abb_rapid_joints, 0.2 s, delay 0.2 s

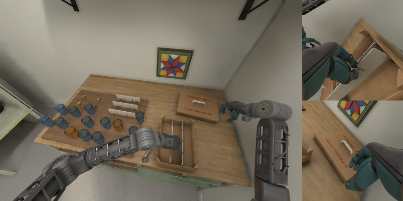R joints 40 19 -4 83 33 -87 -19, 665 -299 1035, 0 0 -100, 92 40 0, 34, tips 15 22 124, 23 71 125, 6 71 125, -10 41 67. L joints 35 28 -55 114 44 -60 -28, 467 -35 962, 39 -6 -92, -8 99 -10, 0, tips 16 -40 124, 28 -52 125, 4 -53 125, -10 -38 59. Torso joints 414. Base. Camera 235 19 1574, 62 16 -76, 24 -97 0
T_ROB_R: MoveAbsJ [39.8,19.2,-4.1,82.6,33.4,-86.6,-18.8], vmax, fine, tool0;
T_ROB_R: g_MoveTo 34.0;
T_ROB_R: Set_thumb [14.5,22.0,124.0];
T_ROB_R: Set_index [23.3,70.9,125.4];
T_ROB_R: Set_middle [6.5,71.0,124.9];
T_ROB_R: Set_ring [-10.1,40.5,66.5];
T_ROB_L: MoveAbsJ [34.6,27.7,-55.2,113.8,43.6,-60.3,-28.0], vmax, fine, tool0;
T_ROB_L: g_MoveTo 0.0;
T_ROB_L: Set_thumb [16.2,-40.3,123.8];
T_ROB_L: Set_index [28.2,-51.6,125.1];
T_ROB_L: Set_middle [4.5,-52.9,124.6];
T_ROB_L: Set_ring [-10.1,-37.6,59.1];
Set_torso [413.9];
Set_base [0.0,0.0,0.0];

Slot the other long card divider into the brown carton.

T_ROB_R: g_MoveTo 34.1;
T_ROB_R: Set_thumb [14.6,21.8,124.0];
T_ROB_R: Set_index [23.3,71.1,125.4];
T_ROB_R: Set_middle [6.4,71.1,124.9];
T_ROB_R: Set_ring [-10.1,40.5,66.6];
T_ROB_L: MoveAbsJ [32.6,27.7,-56.4,111.3,42.2,-56.8,-29.6], vmax, fine, tool0;
T_ROB_L: Set_thumb [18.6,-68.0,109.9];
T_ROB_L: Set_index [22.2,-40.5,120.2];
T_ROB_L: Set_middle [5.0,-40.3,117.4];
T_ROB_L: Set_ring [-10.1,-37.5,59.1];
Set_base [-0.1,0.0,0.0];
